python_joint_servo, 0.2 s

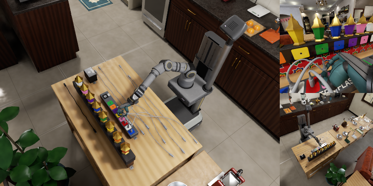R joints 24 58 47 61 -72 20 99, 761 52 73, 49 59 -65, 77 -63 1, 3, tips 16 27 91, 15 48 92, 5 38 53. Torso joints 416. Base. Camera 1178 745 1444, -38 -47 -80, -82 57 5
arm.servo_j([0.418, 1.010, 0.828, 1.072, -1.260, 0.347, 1.735])
arm.gripper.move(0.003)
arm.move_thumb(0.016, 0.027, 0.091)
arm.move_index(0.015, 0.048, 0.092)
arm.move_middle(0.005, 0.038, 0.053)
torso.move(0.416)
base.move(0.000, 0.000, 0.000)

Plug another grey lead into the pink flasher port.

arm.servo_j([0.403, 1.008, 0.787, 1.081, -1.290, 0.309, 1.795])
arm.gripper.move(0.000)
arm.move_thumb(0.016, 0.032, 0.089)
arm.move_index(0.016, 0.044, 0.089)
